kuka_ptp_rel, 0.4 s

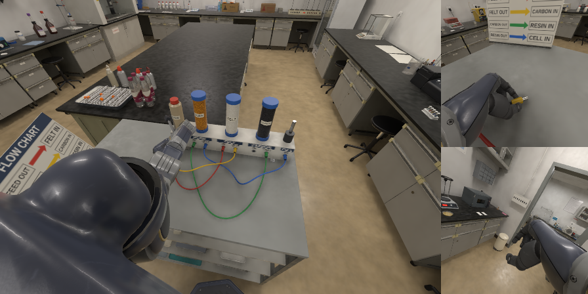R joints 80 15 -49 124 -62 -109 64, 198 -540 261, -11 -54 -84, -56 -66 50, 15, tips 15 26 124, 15 69 126, 7 43 74, -10 40 66, -22 39 59. L joints 48 54 -34 20 -18 -87 160, 367 688 16, 4 54 -84, 100 -7 0, 1, tips 16 -35 124, 16 -59 125, 7 -44 66, -10 -41 58, -21 -39 53. Torso joints 749. Base. Head 39 46. Camera 96 51 692, 54 44 -72, 63 -78 0

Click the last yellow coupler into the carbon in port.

R: PTP_REL {A1 0.07, A2 -0.19, A3 -0.03, A4 -0.04, A5 -0.05, A6 0.17, A7 0.11}
R: GRIP(15.8)
L: PTP_REL {A1 4.00, A2 -1.48, A3 -3.13, A4 12.07, A5 1.31, A6 -7.94, A7 -4.29}
L: GRIP(0.0)
L: SET_thumb({thumb_x -0.9, thumb_y 15.6, thumb_z 7.9})
L: SET_index({index_x -3.5, index_y -13.8, index_z 8.9})
L: SET_middle({middle_x 0.2, middle_y -1.0, middle_z -1.4})
